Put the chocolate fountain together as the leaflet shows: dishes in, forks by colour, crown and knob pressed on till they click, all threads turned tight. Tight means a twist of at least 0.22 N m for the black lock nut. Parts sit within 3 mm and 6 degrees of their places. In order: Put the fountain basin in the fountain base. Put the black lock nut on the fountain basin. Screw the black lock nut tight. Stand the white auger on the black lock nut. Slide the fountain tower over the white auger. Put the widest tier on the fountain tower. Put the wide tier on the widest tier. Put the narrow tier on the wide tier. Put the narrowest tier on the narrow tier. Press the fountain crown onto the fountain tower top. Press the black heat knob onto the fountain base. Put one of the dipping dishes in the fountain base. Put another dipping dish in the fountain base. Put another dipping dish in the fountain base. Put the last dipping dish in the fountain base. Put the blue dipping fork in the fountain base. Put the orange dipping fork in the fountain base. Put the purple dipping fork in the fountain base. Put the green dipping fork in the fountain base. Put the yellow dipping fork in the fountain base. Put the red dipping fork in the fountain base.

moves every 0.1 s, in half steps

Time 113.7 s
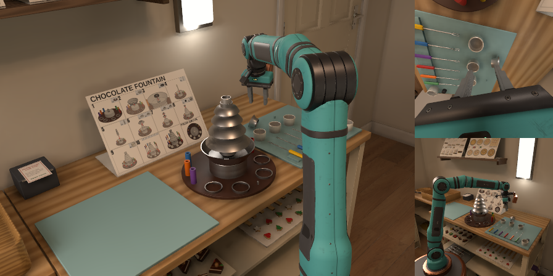C528 R543645588507598516409500542047

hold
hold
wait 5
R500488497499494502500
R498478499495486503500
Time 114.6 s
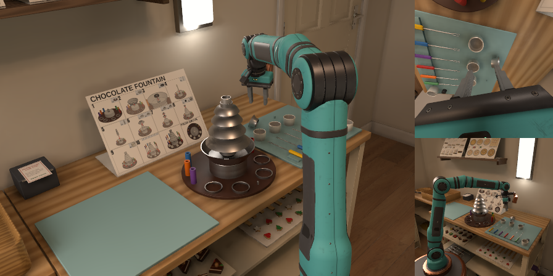C528 R543645588507599516409500541047

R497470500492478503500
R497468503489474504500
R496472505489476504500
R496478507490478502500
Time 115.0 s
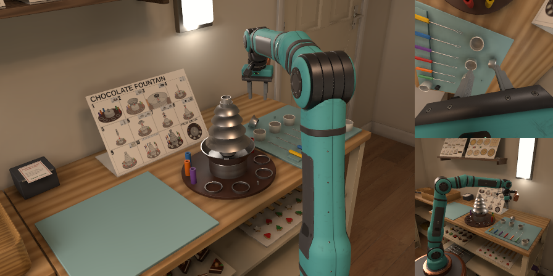C528 R542640589503599511404500528047

R495486509490480502500
R494492513490480502500
R494498516490478502500
R493504518489474501500
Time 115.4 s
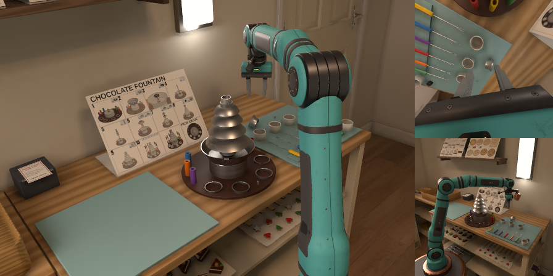C528 R541639591501600505401500515047

R493508518486468501500
R491512519483464501500
R494514519482460500500
R494516519482460500500
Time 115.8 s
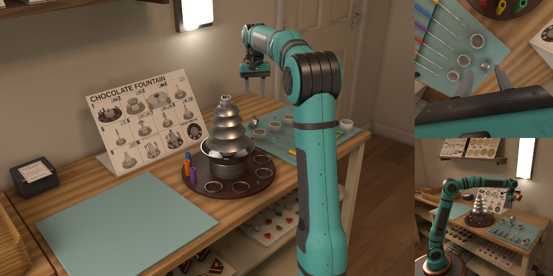C528 R540641595500600495400500493047

R496518517481460497500
R497518516483460496528
R497520516483460496500
R498520514484460494500
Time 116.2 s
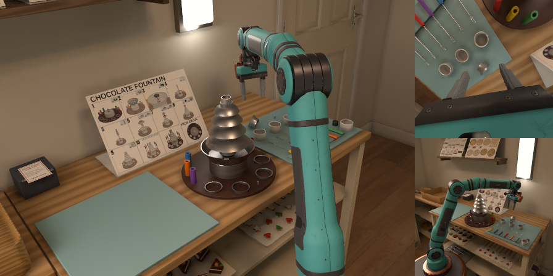C528 R539645599505599484405500468075

R498520514482462493500
R500520513484460491500
R498522514484460491500
R500522513485460490500
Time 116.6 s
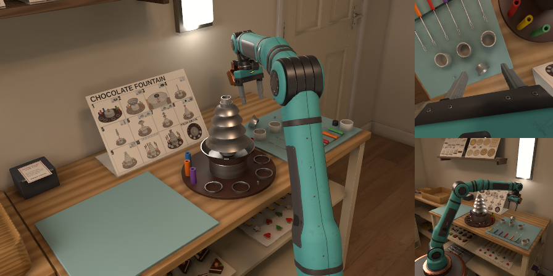C528 R539649601513596477414500448075

R501524514485460487500
R501526514486460485500
R501528514488460487500
R501530511488462487500
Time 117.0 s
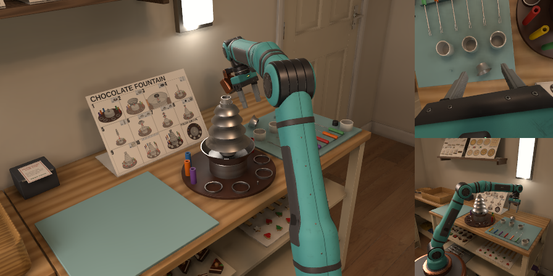C528 R539654605529592474432500426075

R504532511491464487500
R502532510491466487500
R503528505494472489500
R502522501497478492500
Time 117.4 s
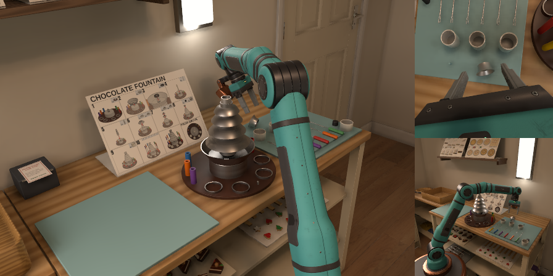C528 R539661607541588475449500414075

R503512500498488496500
hold
hold
hold
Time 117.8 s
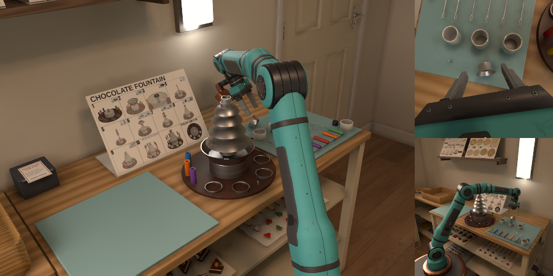C528 R539663607544587477454500411075

hold
R500512497
R500530497
R500550497
R500556497
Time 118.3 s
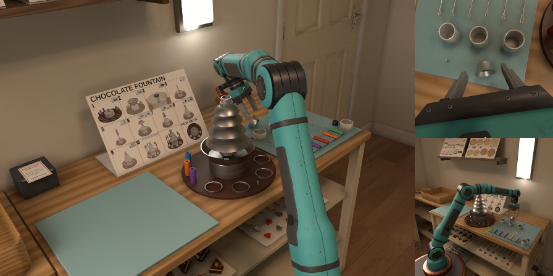C528 R539666607544587477454500411075

R500550497
R500538497
R501522498
R501510498
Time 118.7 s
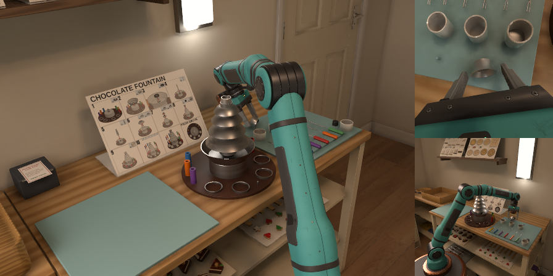C528 R539676607544587477454500411075

hold
R500498497
R500498497500500500472
hold
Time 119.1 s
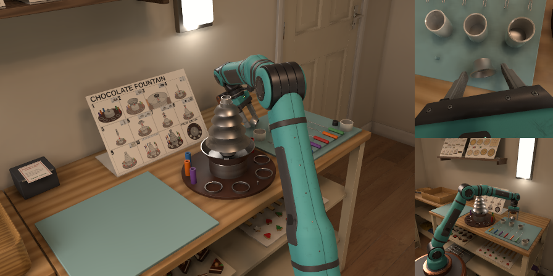C528 R539676607544587477454500411069

hold
hold
R500492497
R500474497502500501500
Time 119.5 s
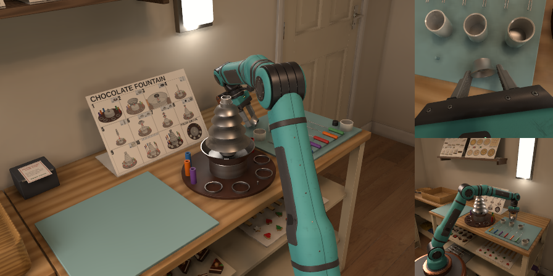C528 R539676607544587477454500411056

R498450496503502503500
R495418488506504511500
R490394478511508518500
R484384460515510526500
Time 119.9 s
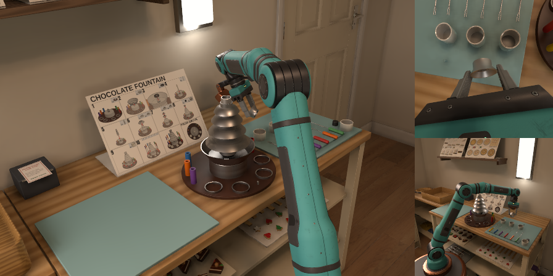C528 R538664606539590479452500412056

R477386443516512530500
R471394430519514533500
R467400422521514534500
R466408417524514537500
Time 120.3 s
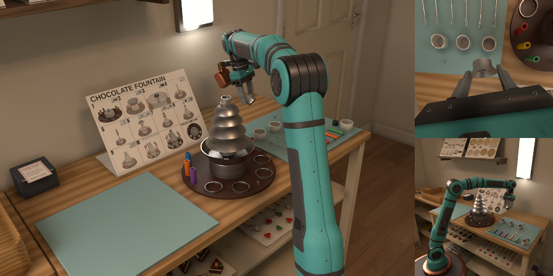C528 R533643593517598489444500417056

R465414415524514537500
R464420413527516536500
R465424412527516534500
R464428410528514535500
